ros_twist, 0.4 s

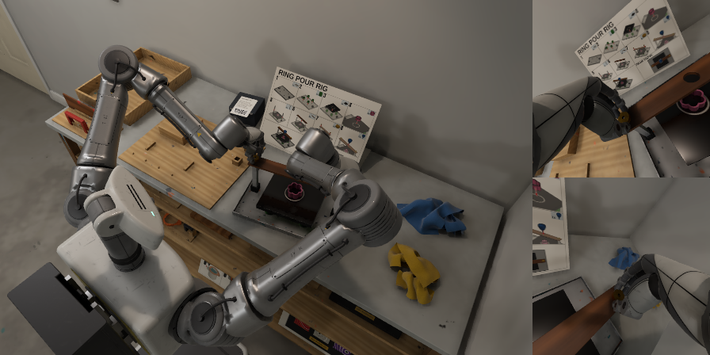R 665 -195 1042, 0 1 -100, 67 -74 -1, 16, tips 16 34 134, 26 68 135, 7 66 134, -11 44 66. L 583 94 1043, -1 1 -100, -97 -26 0, 16, tips 16 -35 134, 26 -69 135, 7 -67 135, -10 -43 66. Base. Camera -76 -501 2002, 49 41 -77, 63 -77 0

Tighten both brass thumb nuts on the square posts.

right_twist: {linear: {x: 0.002, y: 0.003, z: 0.001}, angular: {x: -0.01, y: 0.00, z: -1.94}}
right_gripper: {position: 0.002}
right_thumb: {thumb_x: -0.003, thumb_y: -0.023, thumb_z: 0.008}
right_index: {index_x: 0.003, index_y: 0.012, index_z: 0.005}
right_middle: {middle_x: 0.001, middle_y: 0.008, middle_z: 0.003}
right_ring: {ring_x: 0.000, ring_y: 0.002, ring_z: -0.005}
left_twist: {linear: {x: 0.003, y: 0.002, z: 0.002}, angular: {x: 0.01, y: 0.00, z: -1.91}}
left_gripper: {position: 0.001}
left_thumb: {thumb_x: -0.003, thumb_y: 0.021, thumb_z: 0.008}
left_index: {index_x: 0.001, index_y: -0.011, index_z: 0.003}
left_middle: {middle_x: 0.001, middle_y: -0.011, middle_z: 0.005}
left_ring: {ring_x: 0.000, ring_y: -0.003, ring_z: -0.005}
cmd_vel: {linear: {x: 0.000, y: 0.000}, angular: {z: 0.000}}
